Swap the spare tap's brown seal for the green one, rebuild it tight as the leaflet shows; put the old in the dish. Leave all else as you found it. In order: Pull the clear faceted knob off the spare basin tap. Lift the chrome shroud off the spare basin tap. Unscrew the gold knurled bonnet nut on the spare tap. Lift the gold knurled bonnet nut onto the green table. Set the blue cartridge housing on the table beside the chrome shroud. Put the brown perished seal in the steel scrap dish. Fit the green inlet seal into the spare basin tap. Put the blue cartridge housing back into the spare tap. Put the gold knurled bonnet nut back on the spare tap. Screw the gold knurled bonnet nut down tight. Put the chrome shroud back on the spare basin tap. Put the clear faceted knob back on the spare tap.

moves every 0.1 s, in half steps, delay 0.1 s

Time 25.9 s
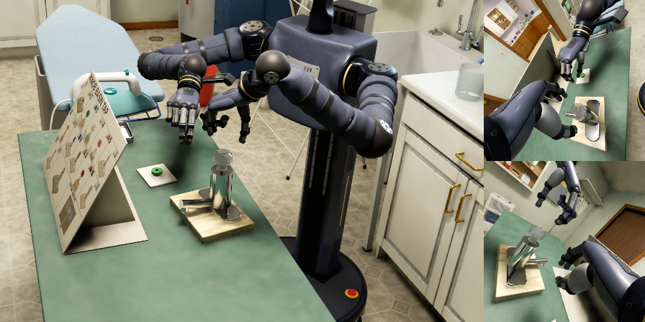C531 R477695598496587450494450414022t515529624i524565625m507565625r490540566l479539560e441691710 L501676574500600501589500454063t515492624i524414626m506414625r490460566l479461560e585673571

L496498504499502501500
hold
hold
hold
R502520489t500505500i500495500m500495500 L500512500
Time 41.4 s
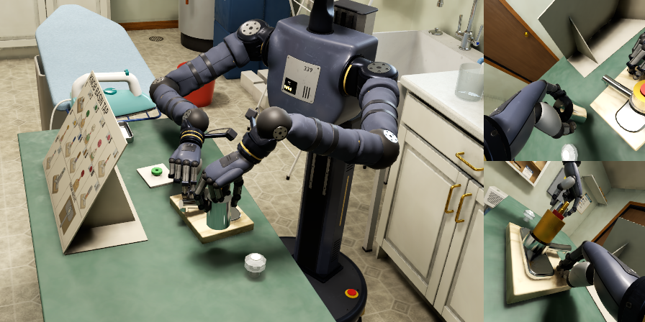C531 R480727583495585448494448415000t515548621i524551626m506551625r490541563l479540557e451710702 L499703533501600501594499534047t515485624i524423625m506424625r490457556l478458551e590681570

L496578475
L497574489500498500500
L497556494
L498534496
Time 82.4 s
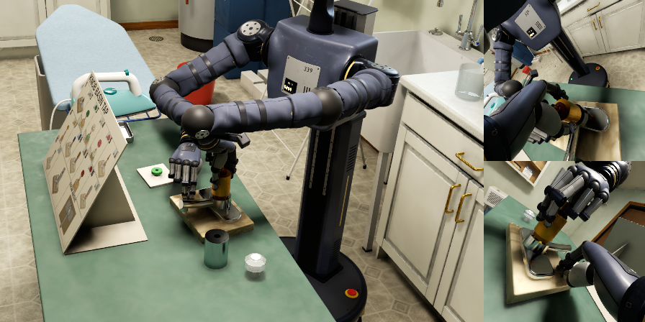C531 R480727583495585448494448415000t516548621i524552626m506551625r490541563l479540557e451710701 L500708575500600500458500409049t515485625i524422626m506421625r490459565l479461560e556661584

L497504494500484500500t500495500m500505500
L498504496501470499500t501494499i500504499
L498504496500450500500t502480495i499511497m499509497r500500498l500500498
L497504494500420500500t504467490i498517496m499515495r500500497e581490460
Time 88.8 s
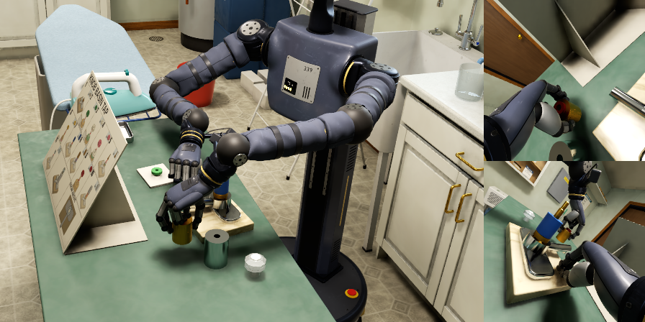C531 R480727583495585448494448415000t516548621i524552626m506551625r490541563l479540557e451710701 L479718536500600500598500521039t515481625i524428626m507427625r490457556l478458551e573668575

L497532494t500494499r500501502l500501502
L498514496t501493499r500501503
Lt501490499i500504500m500505499
Lt501486498i499506499m500506498r500499500
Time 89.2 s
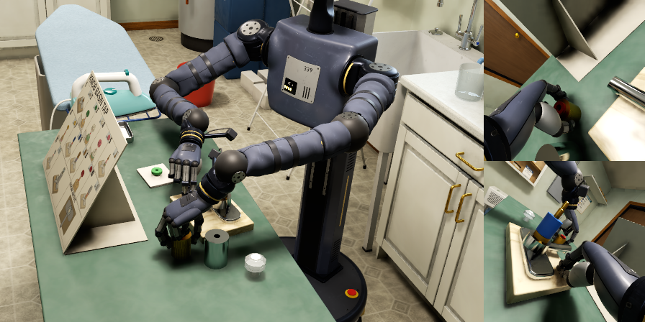C531 R480727583495585448494448415000t516548621i524552626m506551625r490541563l479540557e451710702 L479726535500600500598500521040t515482624i524428625m507426625r490458558l478459552e572672575

Lt501485497i499507499m500507498r500499498l501499499
Lt501490498i499505499m500505498r500500499l500500499
Lt500498500i500501500m500501500r500501500l500501500
Lt500502500i500499500m500499500r500501501l500501501
L497502497t500503500i500497500m500497500l500500501
L497502497t500504500i500496500m500496500r500500501
L497500494t500505500i500493500m500495500r500500501l500500501
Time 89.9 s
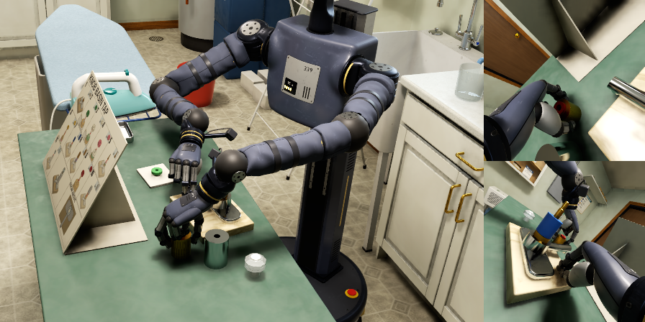C531 R480727583495585448494448415000t516548621i524552626m506551625r490541563l479540557e451710702 L479725535500600500598500521044t515483625i524426626m507424625r490458558l478459553e572672575

L497492494i500494500m500495500r500501504l500500502
L497474497r500501505
L499454499l501502503
L503434503r500500504l501502503e511456500
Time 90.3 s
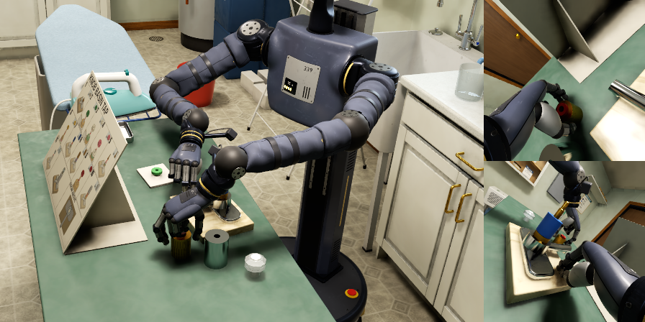C531 R480727583495585448494448415000t516548621i524552626m506551625r490541563l479540557e451710702 L479720535500600500598500521054t514488625i524419626m507419625r490459563l478459555e572669575

L509426514500504500500r500500502l501501504
L517436535500520500500r500500502
L527448559501536499500
L539450578501544499500l500500501
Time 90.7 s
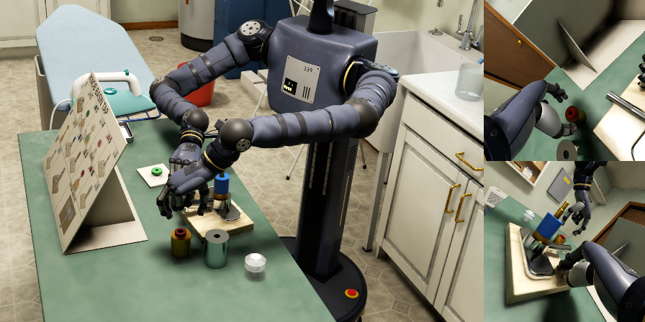C531 R480727583495585448494448415000t516548621i524552626m506551625r490541563l479540557e451710701 L481707540500600499599500514054t514488625i524419626m507419625r490460565l479461559e577662574

L546450592501548499500e563478491
L547450596503552500500e555480494
L544454590503550500500
L536464575501544499500
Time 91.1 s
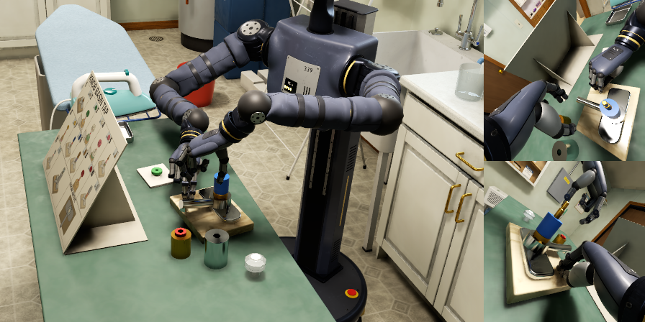C531 R480727583495585448494448415000t516548621i524552626m506551625r490541563l479540557e451710702 L492695560500600499598500479054t515488625i524419626m507419625r490460566l478461559e590658571

L529486557501536499500
L518518536504522498500
L509548520
L502570507501502499500e510524495
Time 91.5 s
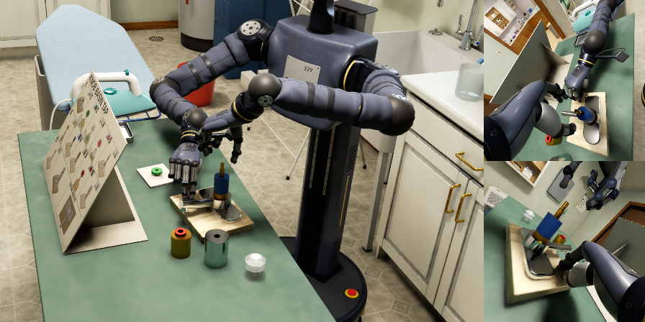C531 R480727583495585448494448415000t516548621i524552626m506551625r490541563l479540557e451710701 L499692574500600500589500454054t515488625i524419626m507419625r490460566l478461559e596660570

L499580499e507528496
L497570494e508526497
L497552494
L496526496
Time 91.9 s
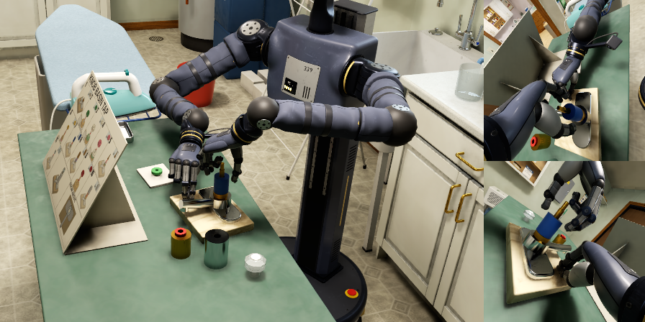C531 R480727583495585448494448415000t516548621i524552626m506551625r490541563l479540557e451710702 L500707575500600500588500453054t515488625i524419626m507419625r490460566l478461559e597665570

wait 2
L498502496
hold
Lt500495500i500505500m499505500
hold
